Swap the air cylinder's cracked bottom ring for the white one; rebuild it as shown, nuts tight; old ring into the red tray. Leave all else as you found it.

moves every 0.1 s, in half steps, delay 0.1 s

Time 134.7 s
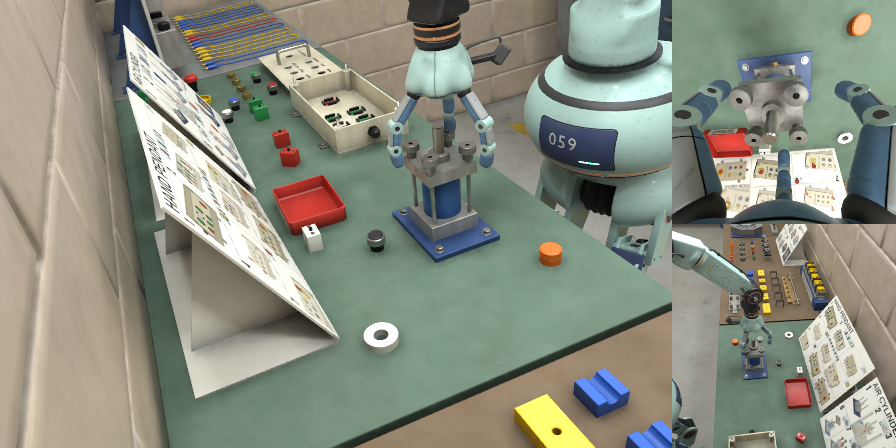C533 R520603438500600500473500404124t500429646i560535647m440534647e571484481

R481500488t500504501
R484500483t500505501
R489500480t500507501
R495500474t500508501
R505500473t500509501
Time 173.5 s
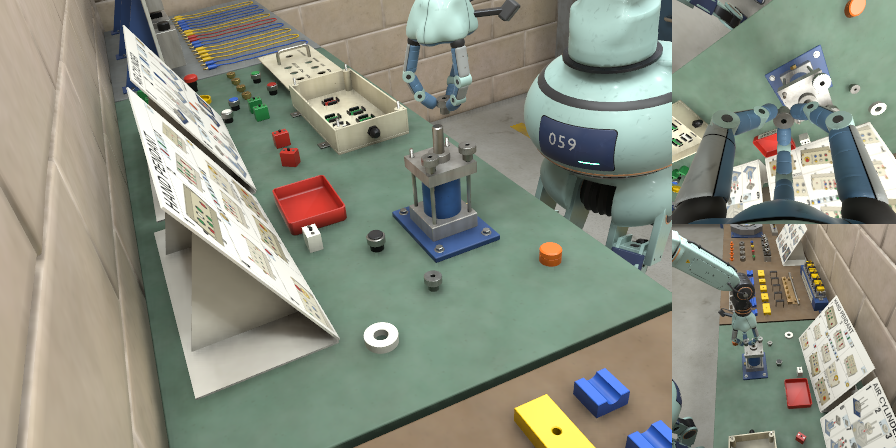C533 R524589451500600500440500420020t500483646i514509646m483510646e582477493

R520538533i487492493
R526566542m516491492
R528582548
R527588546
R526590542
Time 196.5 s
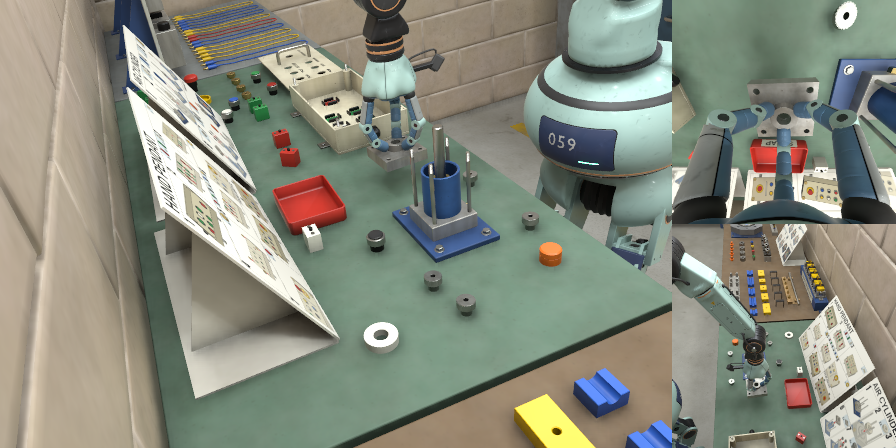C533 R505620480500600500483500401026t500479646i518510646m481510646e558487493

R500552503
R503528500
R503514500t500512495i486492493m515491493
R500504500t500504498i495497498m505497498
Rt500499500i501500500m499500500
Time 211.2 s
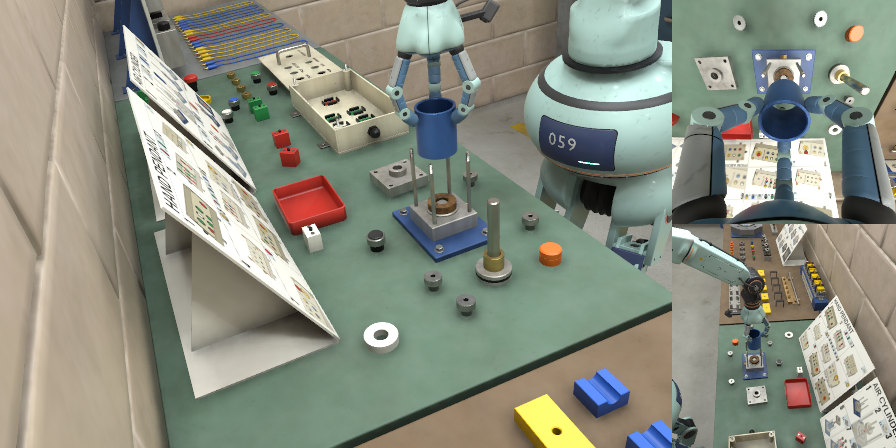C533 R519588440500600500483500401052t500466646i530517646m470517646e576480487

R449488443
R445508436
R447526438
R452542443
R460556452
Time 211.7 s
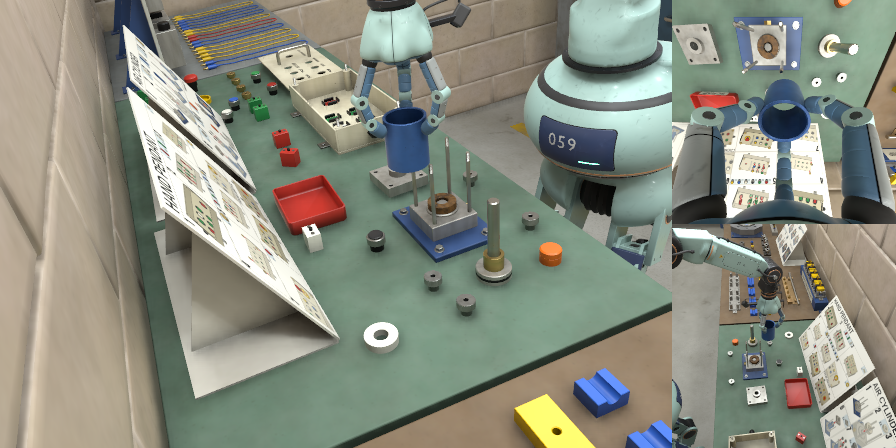C533 R506587426501600500483500401052t500466646i530517646m470517646e566488477

R466566461
R474578470
R479588475
R486592483
R492590491
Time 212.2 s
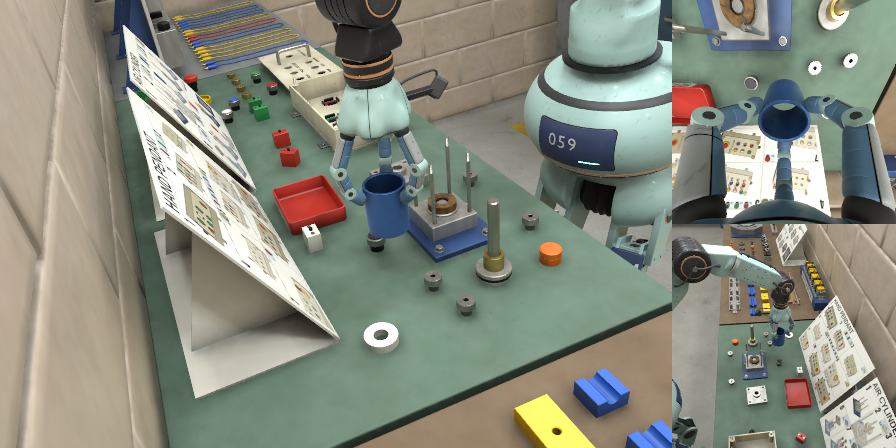C533 R497606416501600500483500401052t500466646i530517646m470517646e555502466

R497576497
R500556500
R500530500
R500512500t500510497i487493496m512492496
Rt500503499i495498499m504497499
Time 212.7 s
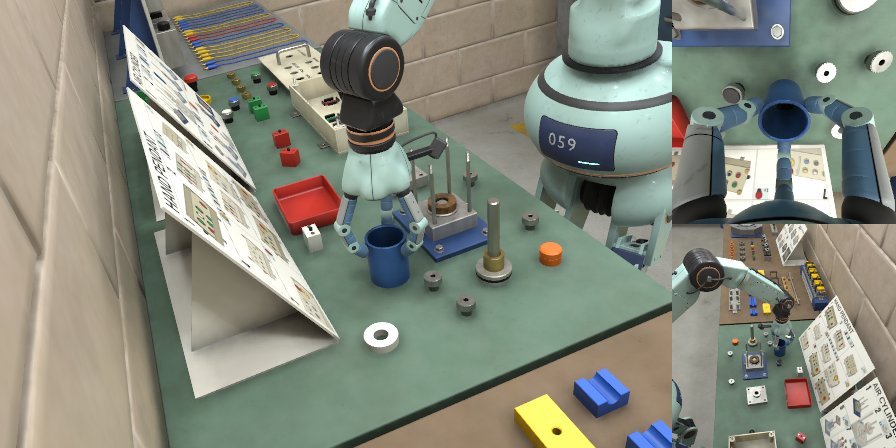C533 R496624414500600500483500401052t500466646i530517646m471517646e549511461

Rt500499500i501500500m499501500
Rt500497500i503501500m498502500
Rt500495500i504502500m496503500
Rt500492500i507504500m494504500
Rt500494500i505503500m495502500
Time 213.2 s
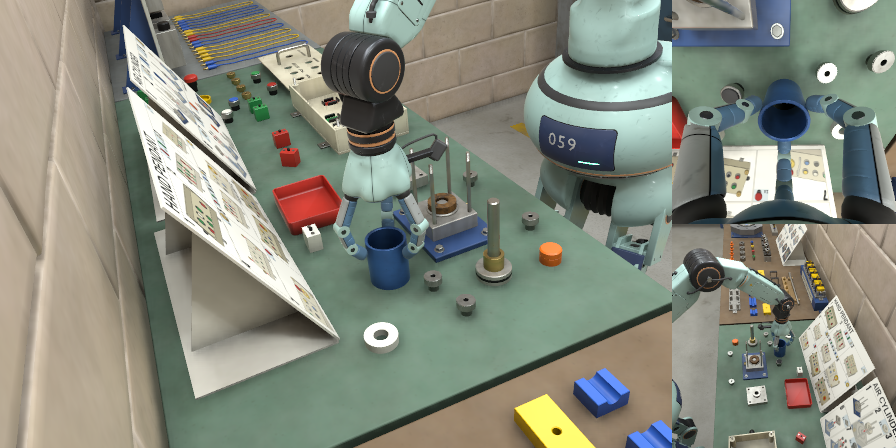C533 R496624414500600500483500401058t500463647i532518647m468519646e549511461

Rt500497500i503502500m497501500
hold
hold
R500476500
R503452503
R514438515
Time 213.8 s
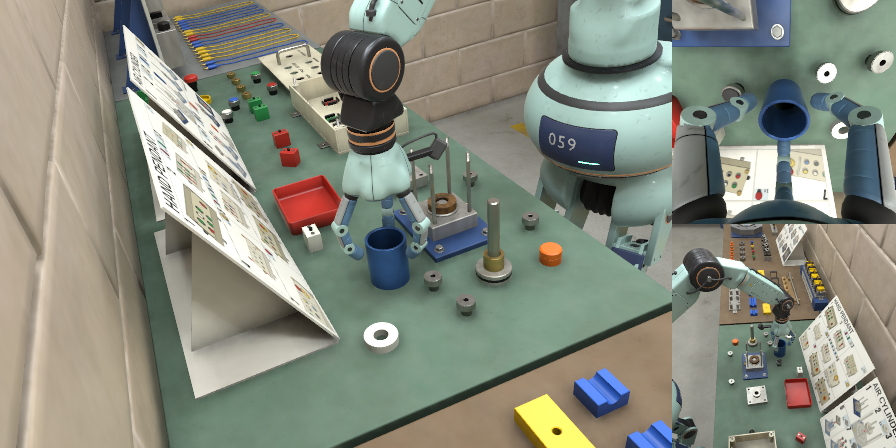C533 R496622414500600500483500401069t500457647i537521647m463521646e550510462

R527436532t500505500i496498500m504498500
R541434549
R552436561t500505500i496498500m504498500
R560440570t500502500
R563450573t500505499i493496499m507496499
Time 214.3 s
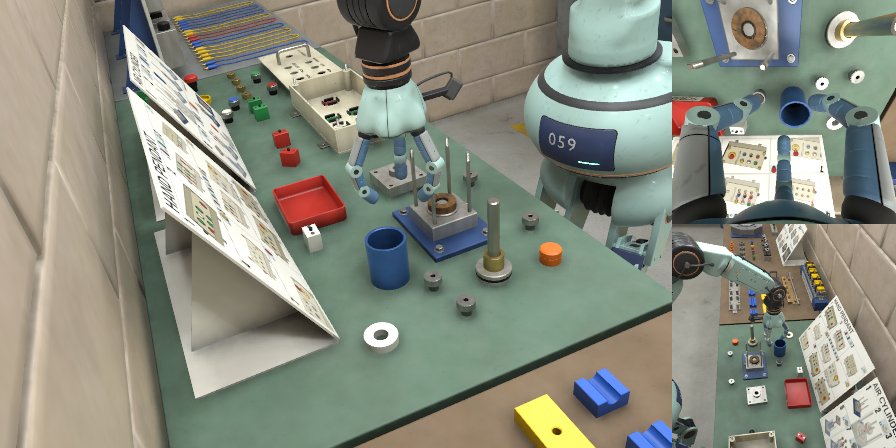C533 R504605424500600499483499401061t500462647i533519647m467519646e560494472

R559468568t500502500i498499500m502499500
R551488559t500506499i493496499m507496499
R533518538t500499500i502501500m498501500
R516542517
R505566506t500497501m497502501
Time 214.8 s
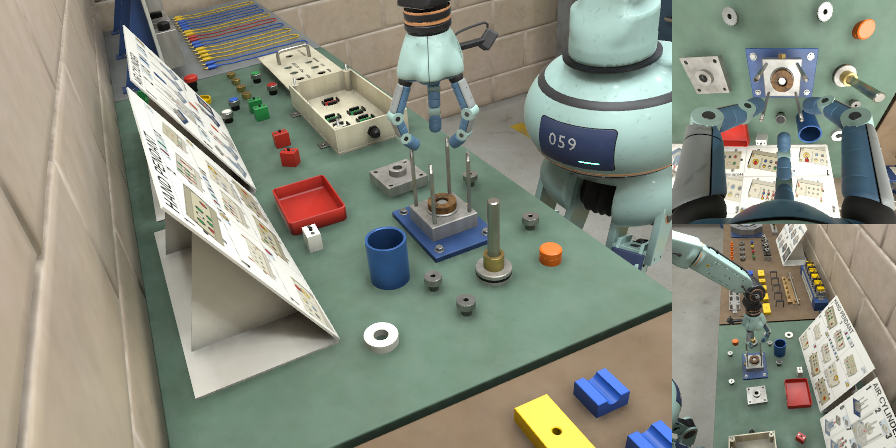C533 R519599440499600499483499401049t500467646i528516646m472516646e572483483

R501582501
R500588500
R499582499
R500564500
R501546501
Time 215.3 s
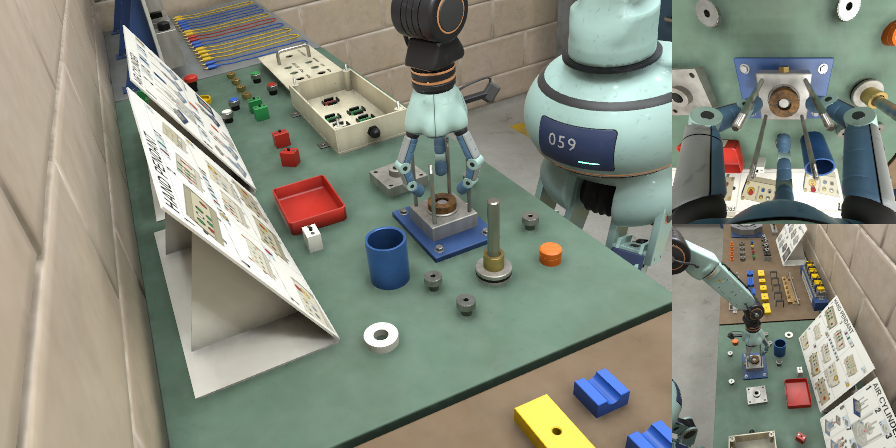C533 R519620441500600500483500401056t500464647i531518646m469518647e563491476

R501524501
hold
hold
Rt500506500i496498501m505497500
hold
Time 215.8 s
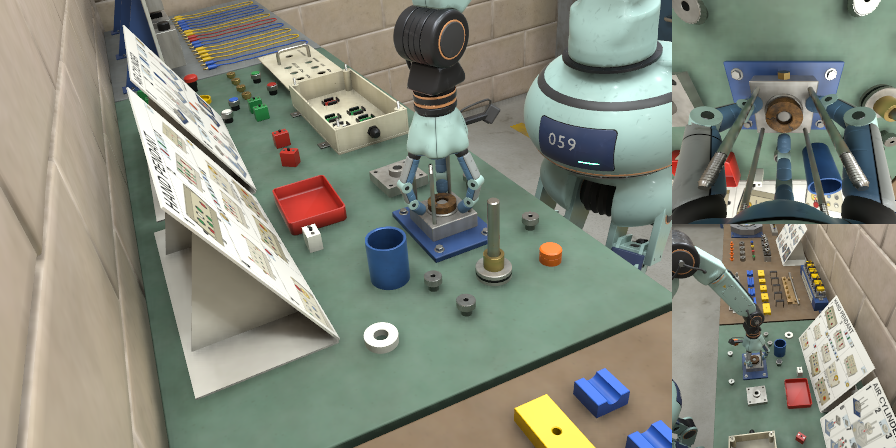C533 R519626441500600500483500401056t500464647i531518646m469518647e560494473

Rt500506500i496498500m505497500
Rt500506500i495497500m505497500
Rt500506500i495497500m505497500
Rt500506500m505497500
Rt500502499i498499499m502499499
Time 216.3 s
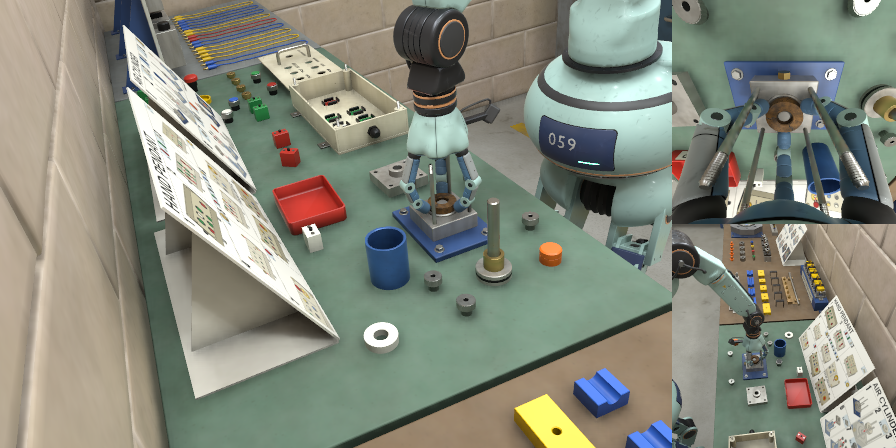C533 R519626441500600500483500401041t500473648i525515647m476514648e560494473

Rt500506497i493496497m507496497
Rt500510496i489493495m512493495
Rt500512496i487492495m514492494
Rt500510497i489494496m511493495
Rt500508497i491495497m509495496
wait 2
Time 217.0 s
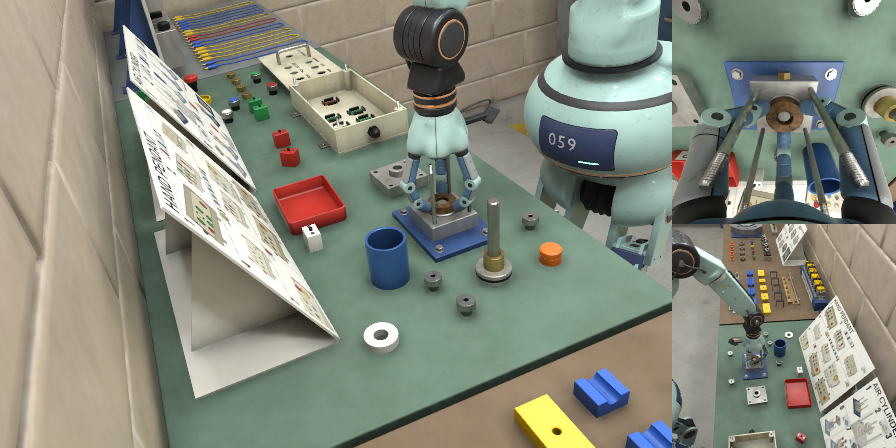C533 R519626441500600500483500401039t500473647i525514646m476514646e560494473

R501476499
R501448499
R500430500t500509497i490494496m510494496
R500424500t500508498i491494497m509494497
R500424500t500509497i490494496m510494496
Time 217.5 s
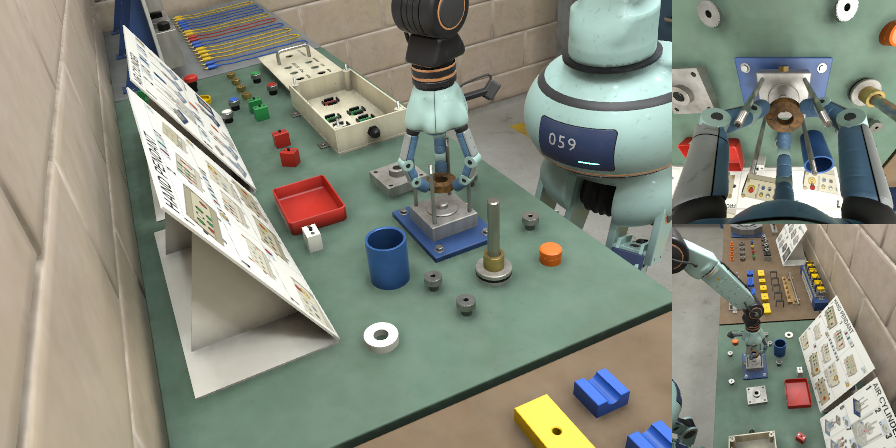C533 R519615441500600500483500401039t500473647i525515646m476514646e564489477

R499424501t500510497i489493496m512493496
R493434504t500511496i487492495m513492495
R483452508
R461470517t500509497i489493496m511493496
R437484529t500507498i491494497m509495497
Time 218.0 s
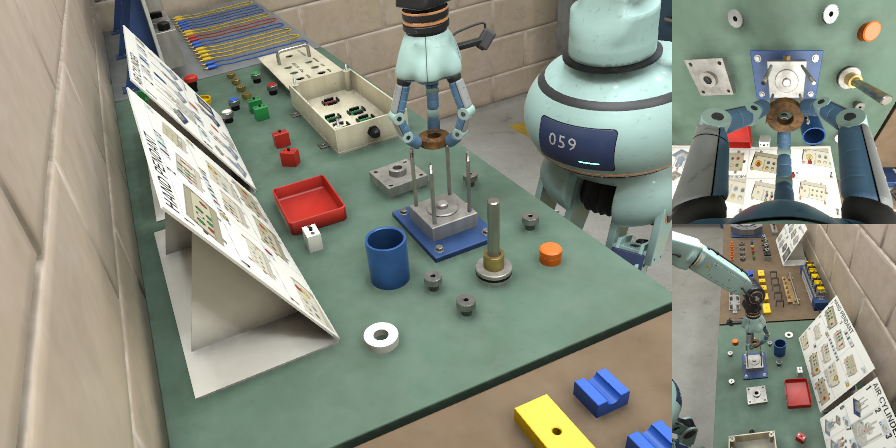C533 R517598443500600500483500401039t500474647i525514646m477514647e572482484

R421500539500502500500
R411512543
R408522545500502500500t500508497i490494496m509494496
R408530545t500509497i489494496m511493496
R411538543501502501500t500510496i487493495m512493495
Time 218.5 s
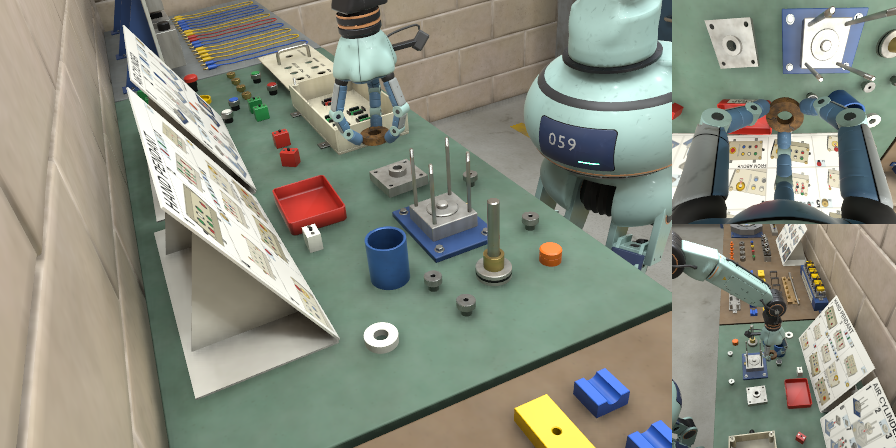C533 R494600454501600499482499402039t500473647i525514647m477514647e560488486

R415544541t500511496m513492495
R417552540500502503500
R424556536i487492495
R440560529501502501500
R455562523
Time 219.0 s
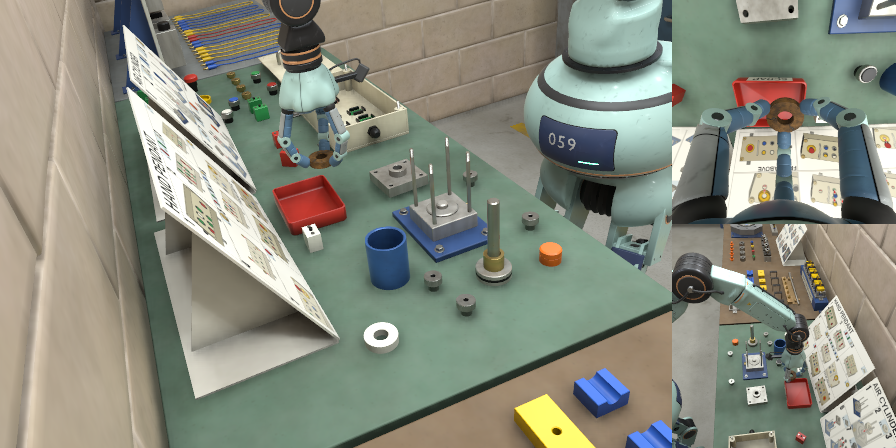C533 R472613465500600500481500402039t500474647i525515647m477514647e543501487

R476554512
R490546504t500509497i489493496m511494496
R497526500t500508497i490494496m509494496
Rt500507497i491494496m509495496
R500500500
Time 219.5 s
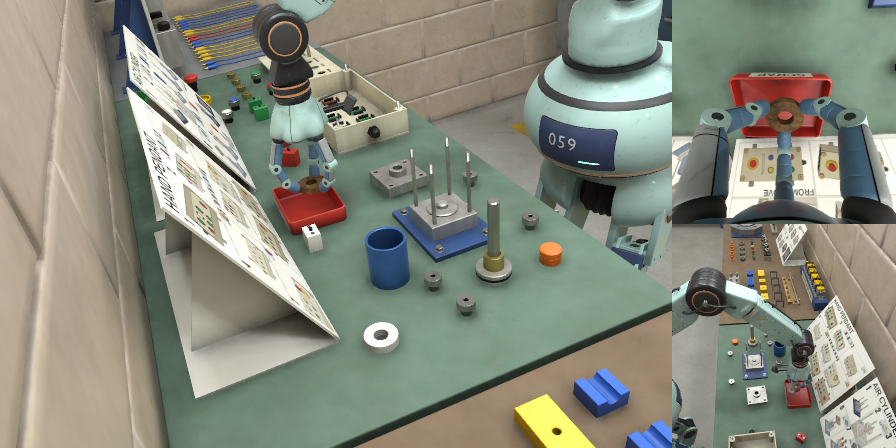C533 R467625467500600500480500402039t500473647i525515647m477514647e535510487

hold
R501502501
R500516506
R498530507
R498538504
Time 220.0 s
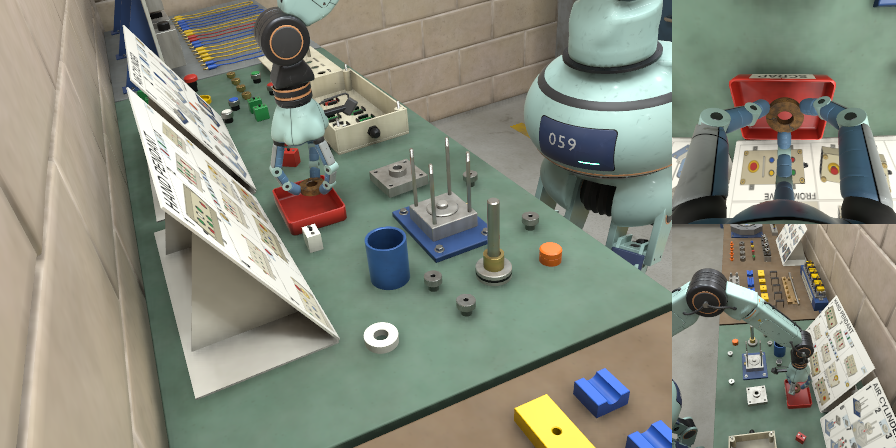C533 R467627468500600500480500402039t500473646i525514646m477514646e534511487

R499540501t500509497i488494496m510493496
R500534500t500510496i487493495m511493495
R500522500t500508498i490495497m509494497
Rt500503499i497498499m503498499
Rt500499500i501500500m499501500
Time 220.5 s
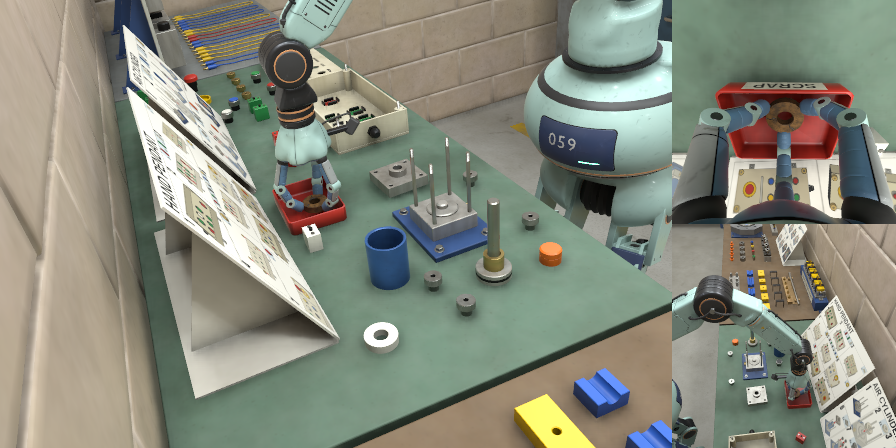C533 R467635468500600500480500402039t500473647i525515646m476513646e531516486

R500500500t500497500i503501500m497502500
Rt500496500i504502500m497502500
hold
hold
Ri500499500
Ri499499500m499501500
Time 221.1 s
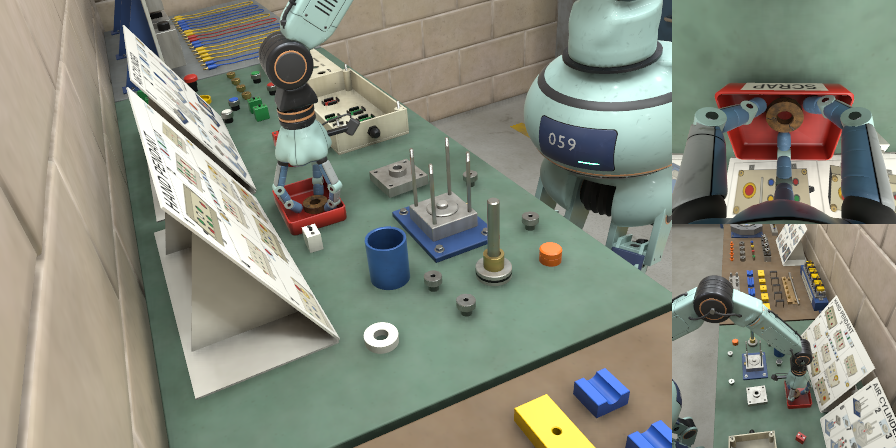C533 R467635468500600500480500402048t500468647i529516647m473516647e531516486

R500498500
R500494500
Rt500499500
Ri500501500m499500500
Rt500499500
hold
R500496500t500497500i503502500m497502500
R501478499
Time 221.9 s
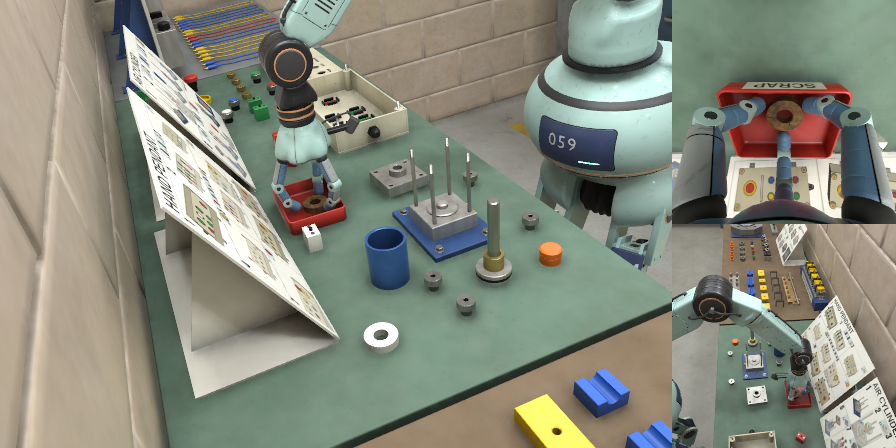C533 R467635468500600500480500402049t500467647i528516646m472516647e531516486

R503456494t500497500
R505444485
R506442475
R510446463
R513452452
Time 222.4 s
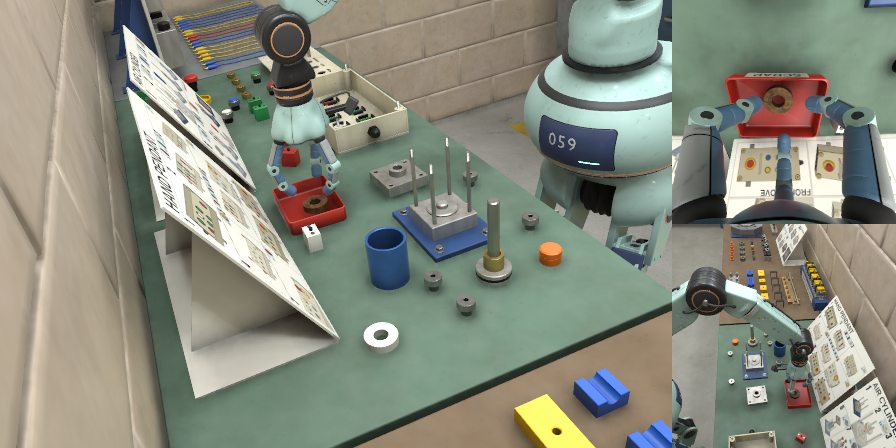C533 R468623465500600500480500402056t500464647i531518647m469518647e535510486

R517456440
R521462426
R522470416
R525476410499498499500
R528482405
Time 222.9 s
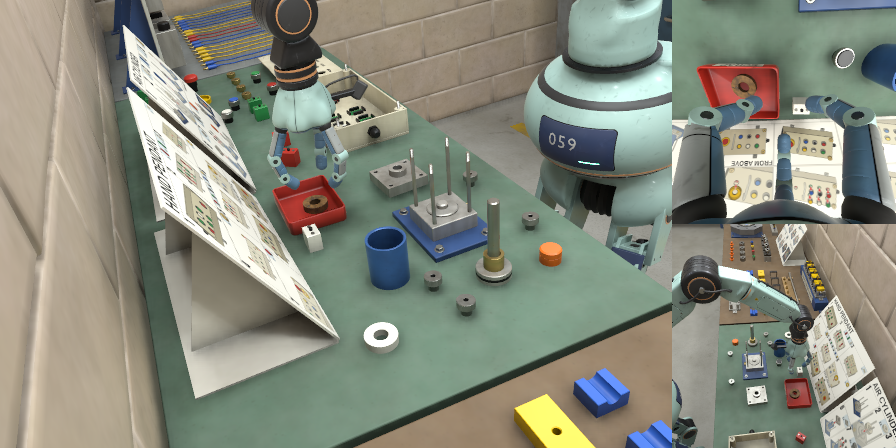C533 R473612447500600500480500402056t500464647i531518647m469518647e541506479

R528490402
R528496399500498500500
R527502400
R526508402
R527512400
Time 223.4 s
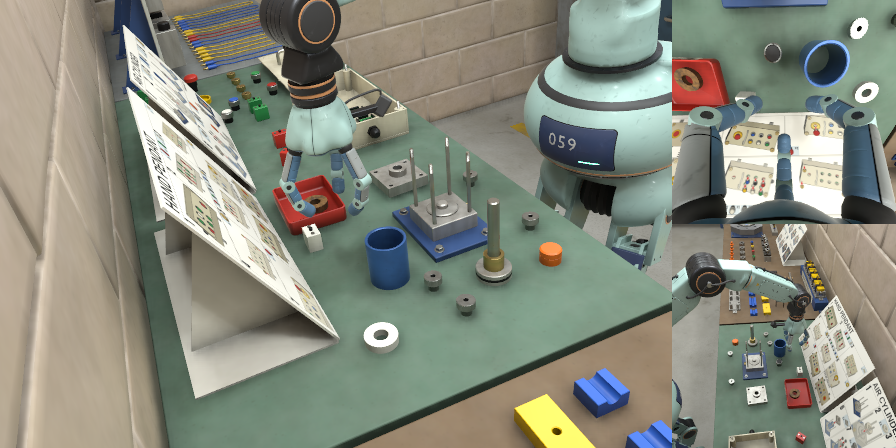C533 R481610421500600501482501402056t500464647i531518647m469518647e545511467

R528518402499498501500
R528524402
R527532409
R522538419
R517542434
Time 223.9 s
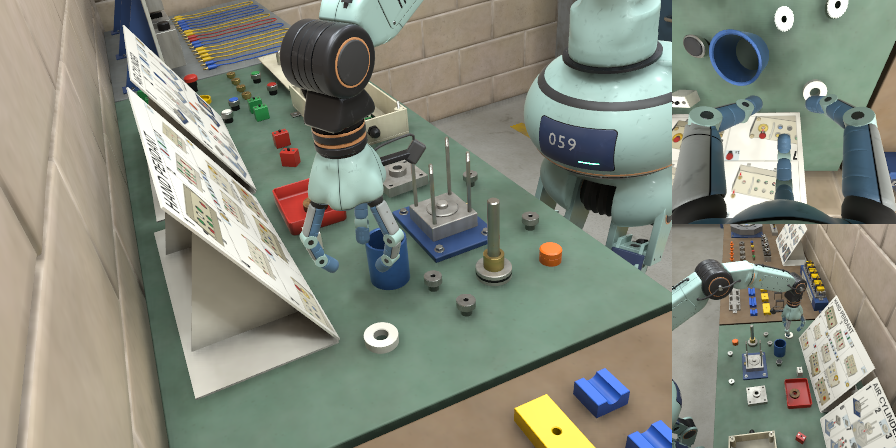C533 R488615395500600500483500402056t500464647i531518647m469518647e546525452

R513544452
R508544471497498500500
R503538486
R500522497
R500508500500500500500
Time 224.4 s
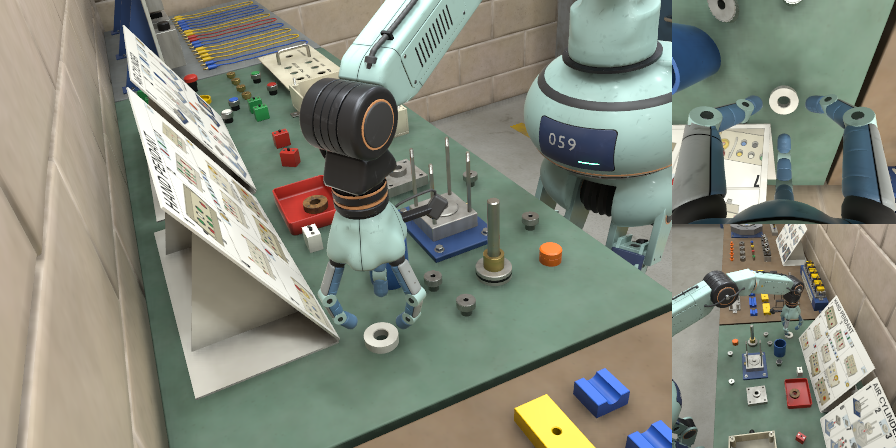C533 R491626383500600500484500401056t500464647i531518647m469518647e546538445

hold
hold
R499520501
R499540501
R499544501
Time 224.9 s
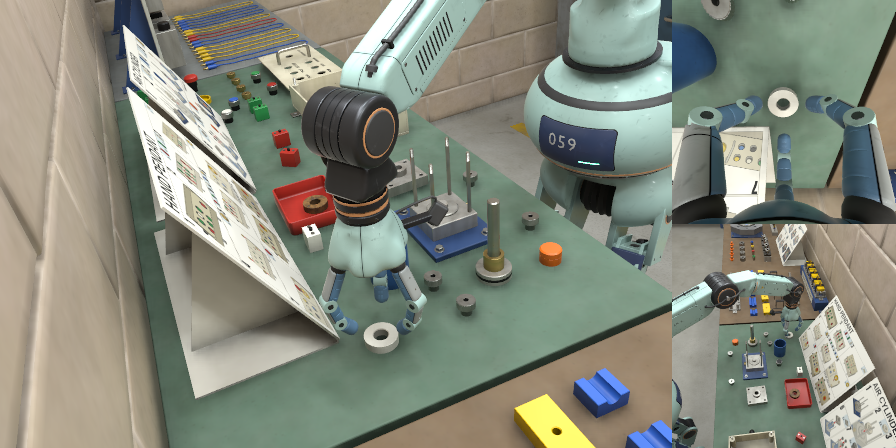C533 R491629383500600500484500401056t500464647i531518647m469518647e546540445

R500534500t500505500i496497500m504497500
R500518500
Rt500505500i496497500m504497500
R500500500t500505500i496498500m505498500
Rt500505500i496498500m505498500
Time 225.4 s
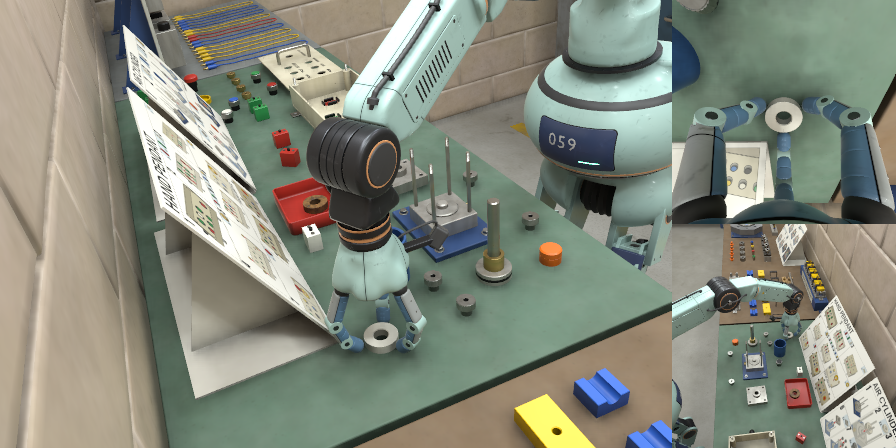C533 R491636383500600500484500401047t500469647i528516647m472516647e545544444

Rt500505500i496498500m505498500
Rt500501500i499499500m500499500
Rt500504498i495497498m505497498
Rt500508497i490495496m510494496
Rt500511496i487493495m514492494
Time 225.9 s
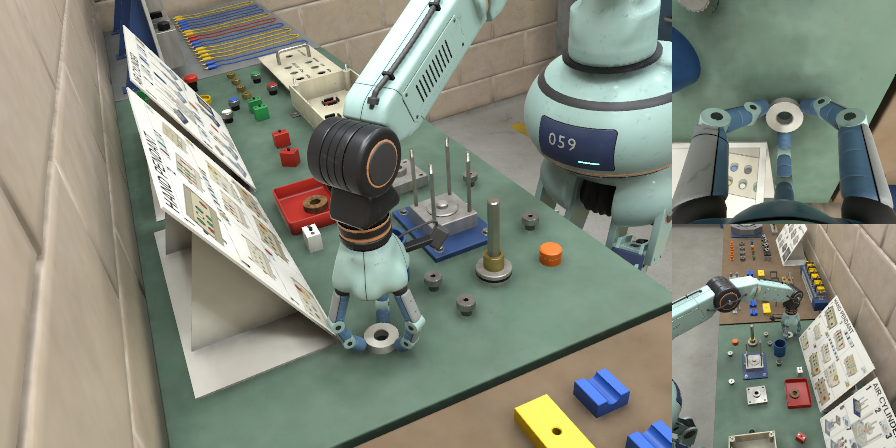C533 R491636383500600500484500401041t500472647i525514647m475514647e545544444

hold
R500496500
R503478506
R508456514
R516436534
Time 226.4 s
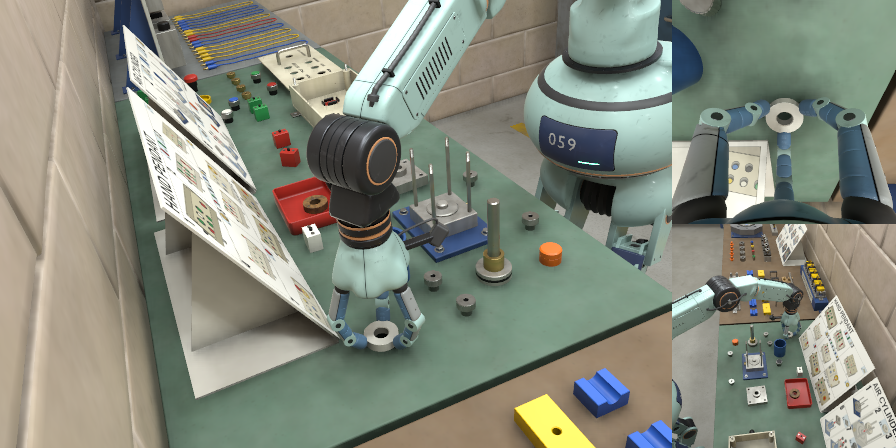C533 R491634383500600500484500401038t500474646i524514646m476514646e546542444

R527428555
R533424567
R536428573
R537432577
R539436582
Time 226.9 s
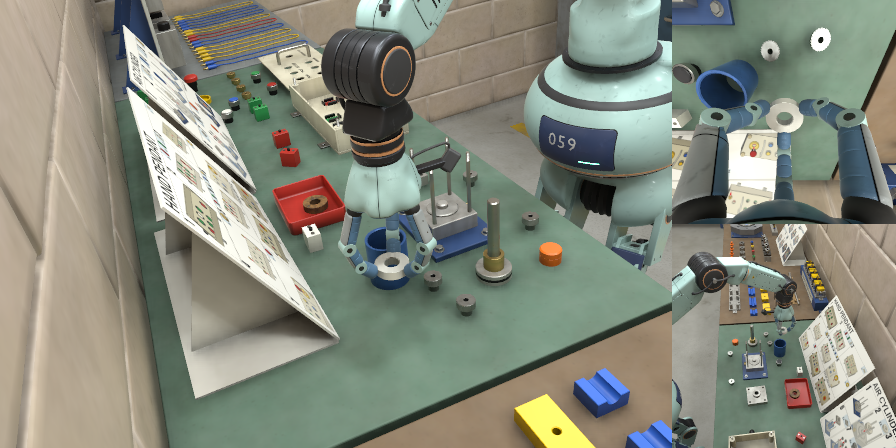C533 R498616398499600499484499401038t500474646i524514646m476514646e552515455

R540440583
R540442583
R540446583
R541450588i489492496m513494495
R540462586
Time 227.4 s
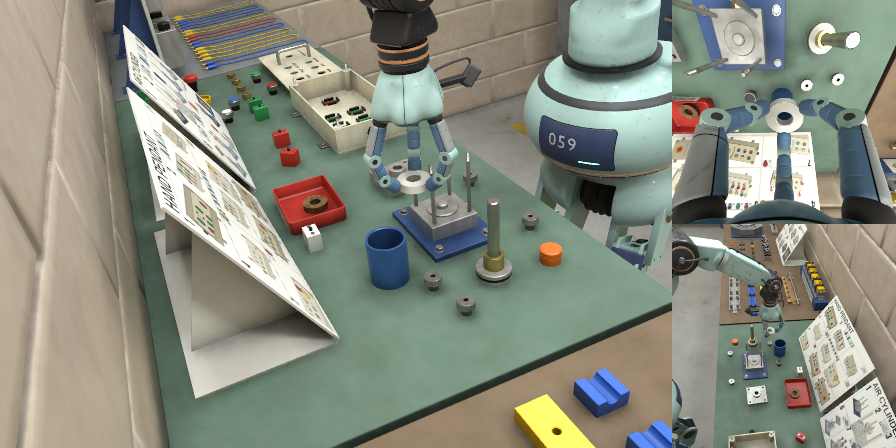C533 R509600420499600499483499401038t500474646i524514646m476514646e564492472

R539472582
R533490567
R525508550
R513526529t500508497i490494496m510494496
R505534514t500506498i492495497m508495497
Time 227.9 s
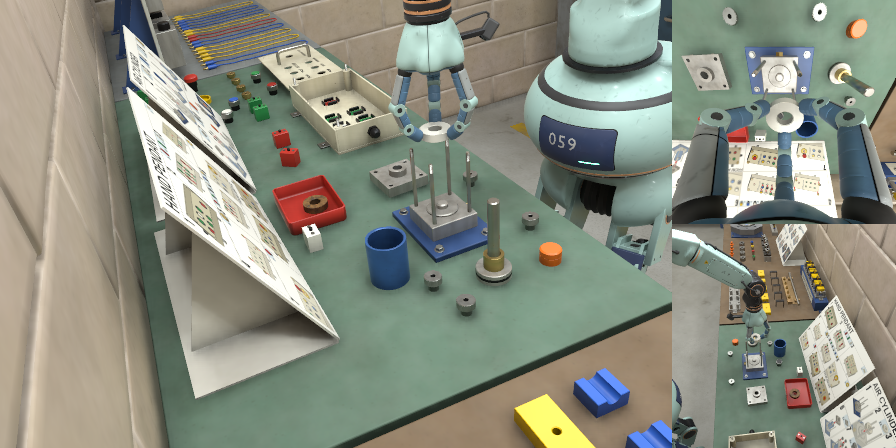C533 R519595439500600499483499401038t500474646i524514646m477514646e574482484

R501524504
hold
R500500500
hold
R500504500
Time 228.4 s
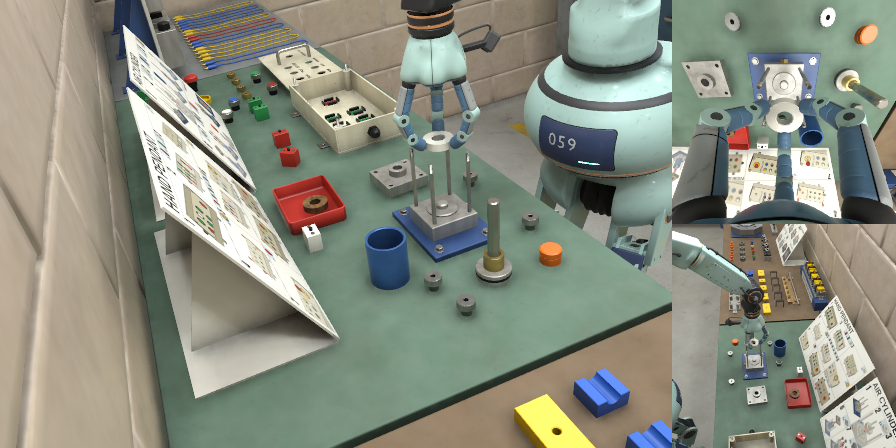C533 R519600441500600500483500401039t500473646i524514646m476514646e572482484

R500522500
R501542501
R500558500
R500568500
R500572500
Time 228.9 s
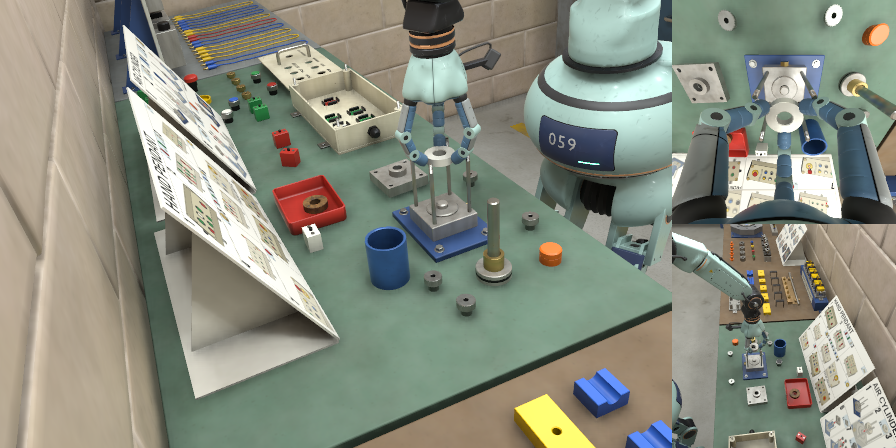C533 R519608441500600500483500401039t500473646i524514646m476514646e569485481

R500568500t500508497i490494496m510494496
R503554500t500509497i488493495m511493496
R503538500m512493495
R501526501
R501522501
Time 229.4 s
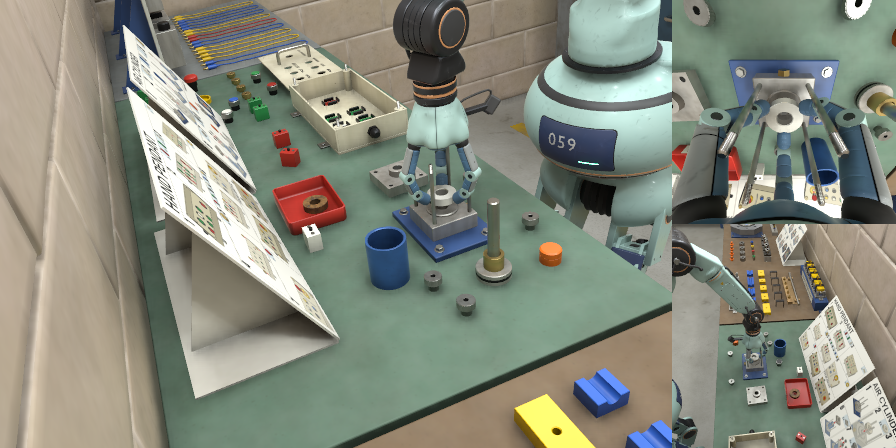C533 R519624441500600500483500401038t500473646i524514646m476514646e561492474

R500514500
hold
R501500501
hold
Rt500507498i492494497m509495497
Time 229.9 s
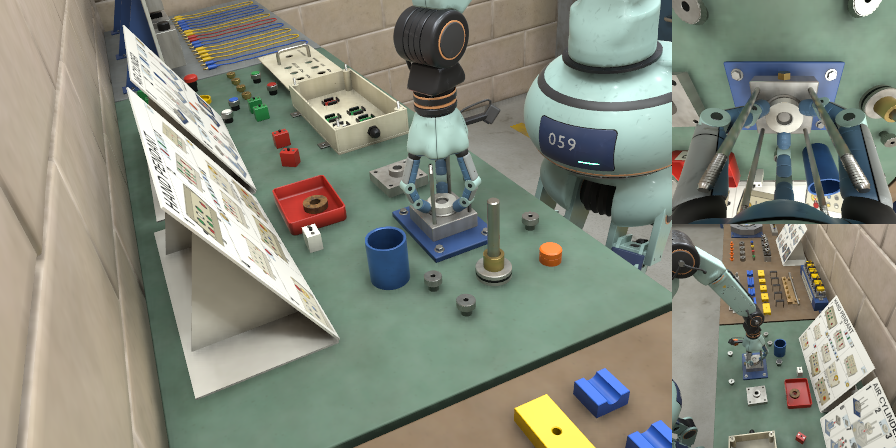C533 R519627441500600500483500401038t500473646i524514646m476514646e559494473

Rt500502499i497498499m503498499
Rt500499500i501501500m499501500
R500500500t500497500i503502500m497502500
R500494500t500495500i504502500m496502500
R500472500t500491500i507504500m494504500
R500444500t500491500i507504500m495503500
R500424500i506503500m497502500
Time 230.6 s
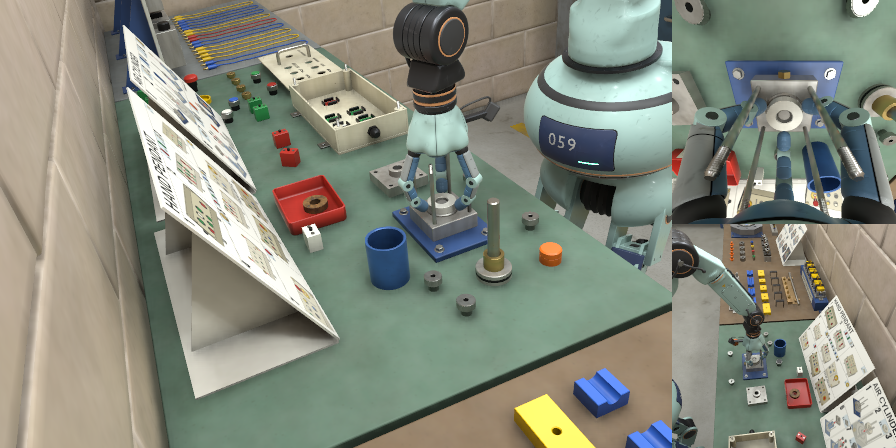C533 R519624441500600500483500401049t500467647i528517646m472516647e561492474

R500416500t500499500i501500500
R499416499t500502500
R497424497t500496500i504502500m494503500
R488446487
R477466472
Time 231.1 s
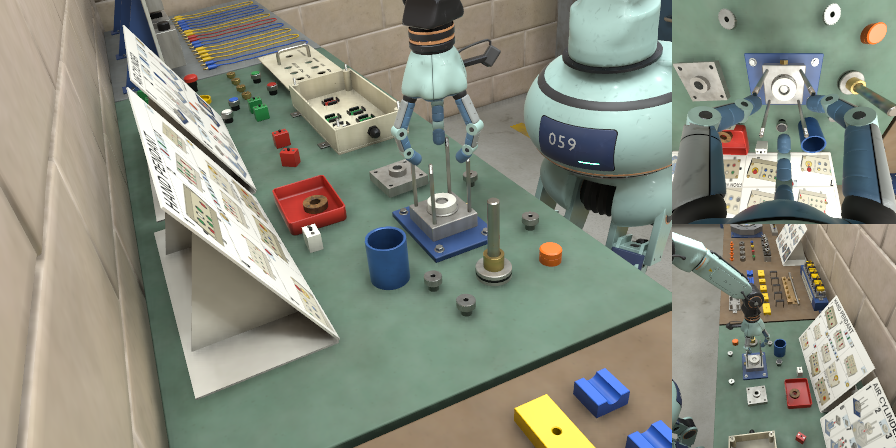C533 R519605441500600500483500401058t500463647i532519646m469518647e571483482

R456490451
R438506429
R430524420
R433536420
R443548433
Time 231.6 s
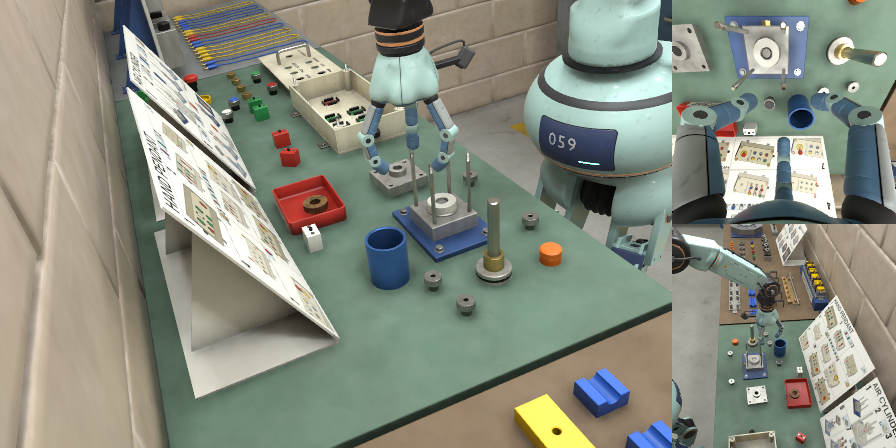C533 R506601427500600500483500401068t500458647i536521646m463521646e562491474

R455556446
R471556467
R486548485
R496528496
hold
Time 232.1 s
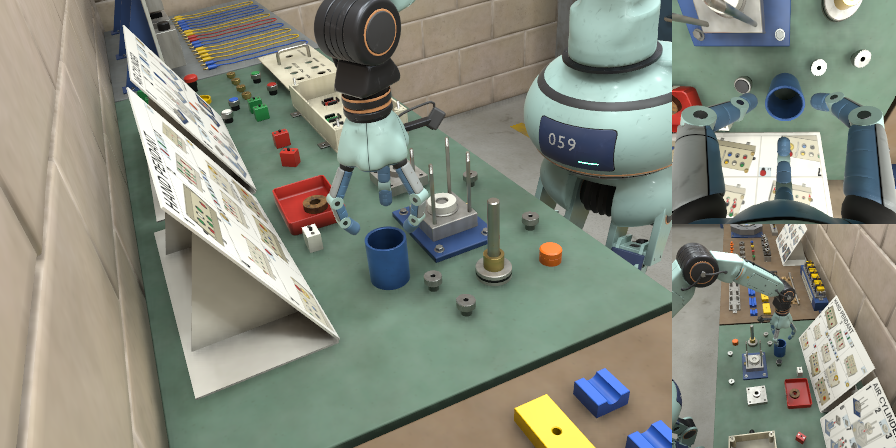C533 R496614415500600500483500401068t500458647i537521646m463521646e552506464

hold
hold
R500522500
R501542499
R500542497
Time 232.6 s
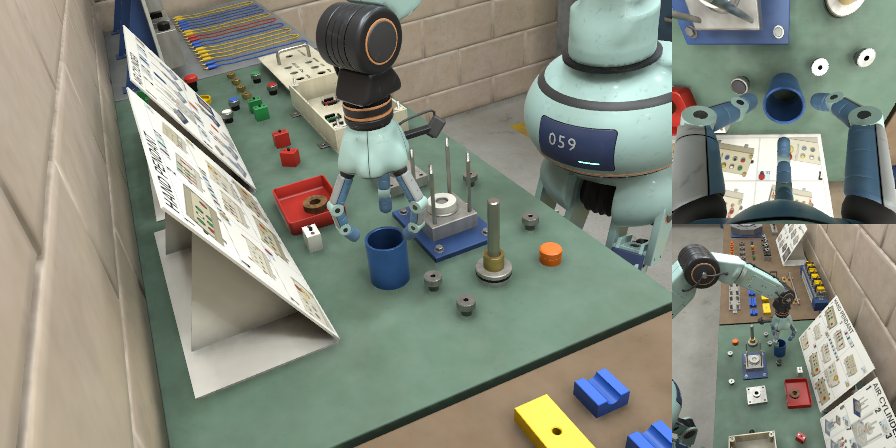C533 R496617415500600500483500401068t500458647i537521646m463521646e551508463

R500532500t500505500i496498500m504498500
R500518500
Rt500505500i496498500m504498500
Rt500505500i496498500m504498500
Rt500505500i496498500m504498500
